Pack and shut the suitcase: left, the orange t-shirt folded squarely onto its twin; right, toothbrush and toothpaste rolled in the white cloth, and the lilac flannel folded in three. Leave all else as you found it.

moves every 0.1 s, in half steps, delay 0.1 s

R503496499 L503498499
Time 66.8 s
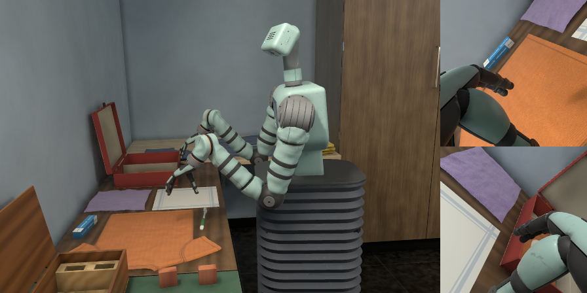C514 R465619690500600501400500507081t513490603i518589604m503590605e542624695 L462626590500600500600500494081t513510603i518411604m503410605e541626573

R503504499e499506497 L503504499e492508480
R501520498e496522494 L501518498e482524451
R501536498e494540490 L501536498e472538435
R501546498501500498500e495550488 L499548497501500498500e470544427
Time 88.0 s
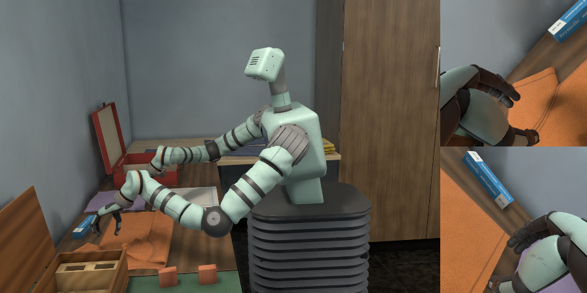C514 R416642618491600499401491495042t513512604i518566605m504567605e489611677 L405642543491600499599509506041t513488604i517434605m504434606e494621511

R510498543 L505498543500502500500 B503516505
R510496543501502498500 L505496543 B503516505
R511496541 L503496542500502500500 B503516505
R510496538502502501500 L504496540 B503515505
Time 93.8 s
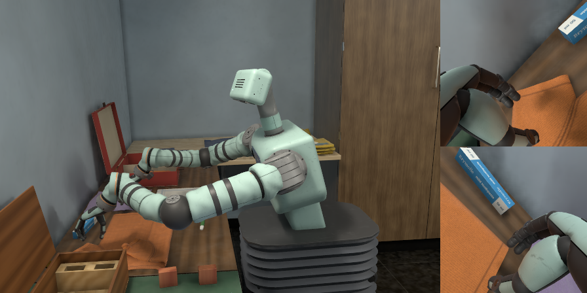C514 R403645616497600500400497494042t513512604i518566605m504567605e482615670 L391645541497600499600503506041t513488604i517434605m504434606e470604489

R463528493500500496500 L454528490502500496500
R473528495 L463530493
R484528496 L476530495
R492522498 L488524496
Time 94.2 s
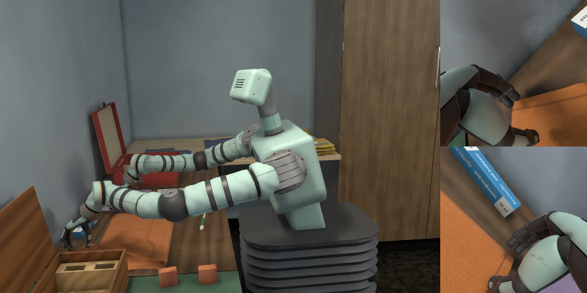C514 R396652615501600500400501494042t513512604i518566605m504567605e477617663 L381652540500600500600500506041t513488604i517434605m504434606e468603500

R498510499 L499510497
L504500497500500500500
hold
hold
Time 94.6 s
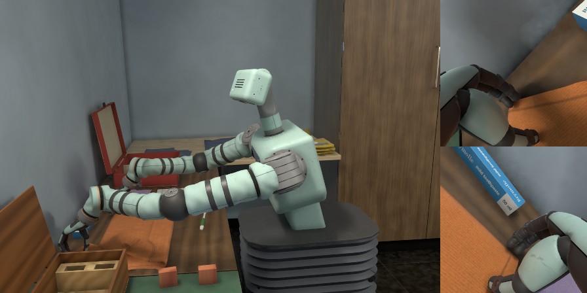C514 R395655615500600500400500494042t513512604i518566605m504567605e477618662 L379655539500600500600500506041t513488604i517434605m504434606e468604503

hold
hold
R503496495 L505498498
R501496494 L506498496
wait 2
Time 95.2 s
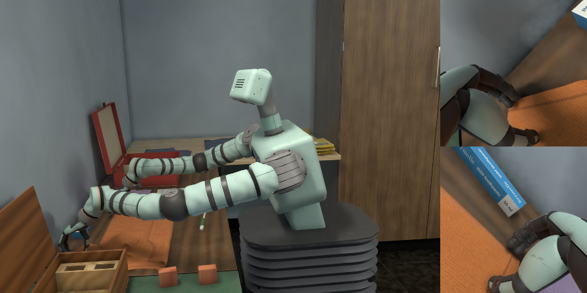C514 R394655614500600500400500494042t513512604i518566605m504567605e477619661 L379655539500600500600500506041t513488604i517434605m504434606e468604503

hold
R503500499 L504500500
R503506499 L505508498
R503508499 L505510498
R503506499 L503508499
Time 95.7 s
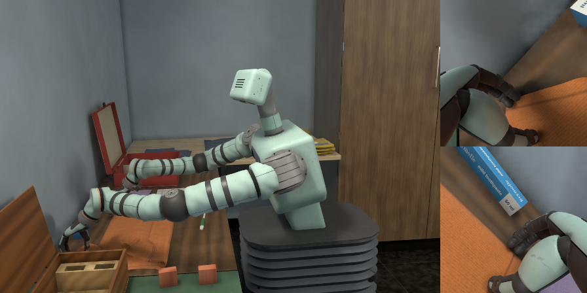C514 R394656614500600500400500494042t513512604i518566605m504567605e477619661 L379657539500600500600500506041t513488604i517434605m504434606e468605503

R503504499 L504506497
R503504499 L505506498
R500504500
R500504500t499500500 Li501500500
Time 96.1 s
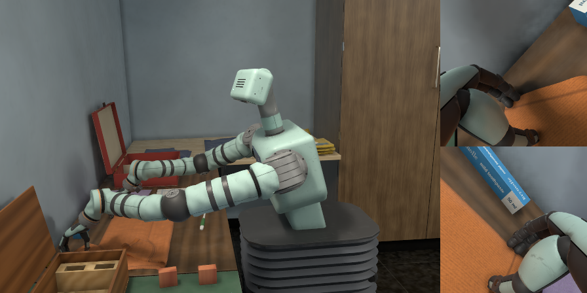C514 R395657614500600500400500494042t513512604i518566605m504567605e478620661 L379657539499600500600500506041t513487604i517434605m504434605e468605504

hold
Lm499500500
Rm500499500
hold
Lt500501500
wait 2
Rt498500501
Lt500501501
R503504499t499505500i500495500m500495500 Lt500495500i500505500m500505500
R504504500 L507506499
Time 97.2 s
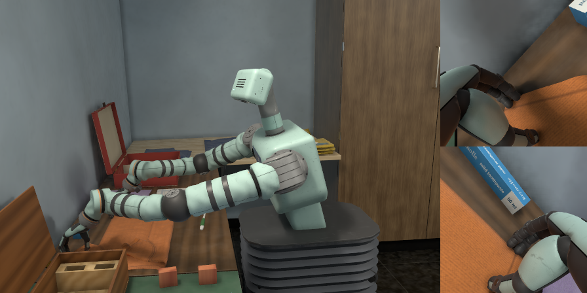C514 R395657614500600500400500494040t513513605i518565605m504565605e477620660 L379657539500600500600500506040t513487605i518434605m503434605e468605504

R506504501i500495500 L510506498
R506502501t500505500i500495500m500496500 L508504497t500495500i500505500m500505500
R506502501i500495500m500496500 L508504497i500505500m500505500
R506502501t500504500i500495500m500496500 L510506498t500496500m500505500
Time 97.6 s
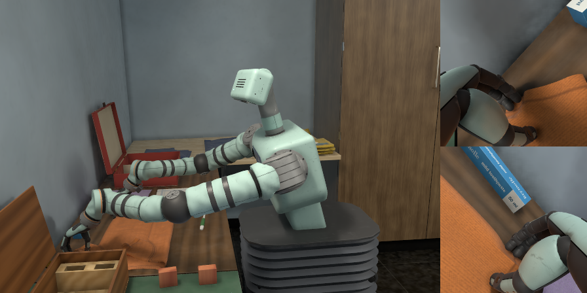C514 R396657614500600500400500494030t513517605i518559605m504560605e478620661 L381657539500600500600500506030t513483604i518439605m503440605e468606502

R507502499t499505500i500495500m500496500 L510504498t500496500i500505500m500505500
R507504499i500495500m500496500 L508504497t500496500i500505500m500505500
R506502501t500504500i500494500m500496500 L508504497t500496500i500505500m500505500
R508502502t500504500i500494500m500496500 L510504498t500496500i500505500m500505500
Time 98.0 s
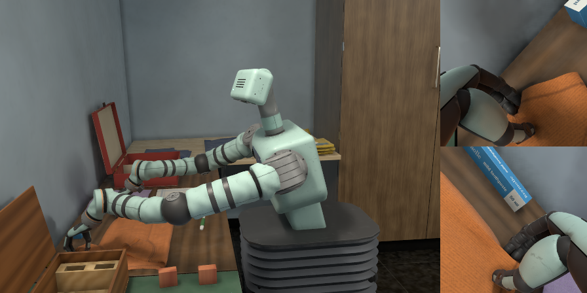C514 R397657614500600500400500494020t513521604i518553606m504555605e479620662 L382657539500600500600500506021t513478604i518443605m503446605e469606501

R508504502t500504500i500494500m500496501 L510504498t500496500i500505500m500505500
R507504499t499504500i500494499m500496500 L509504500t500496500i500505500m500505500
R507502499t499504500i500494499m500495500 L509504500t500496500i500505500m500505500
R506502501t499504500i500494500m500495500 L510506498t500496500i500505500m500505500
